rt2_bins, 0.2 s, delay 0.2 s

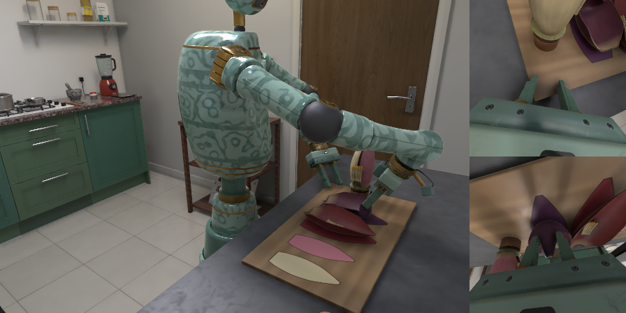R 432 -284 70, -43 26 -87, -50 -87 -1, 34. L 365 -70 27, 34 -55 -76, -85 -53 0, 40. Base. Camera 177 -1156 512, -14 93 -34, 99 13 -4

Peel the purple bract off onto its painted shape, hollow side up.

0 128 128 128 128 128 128 182 128 128 128 128 128 128 163 128 128 128
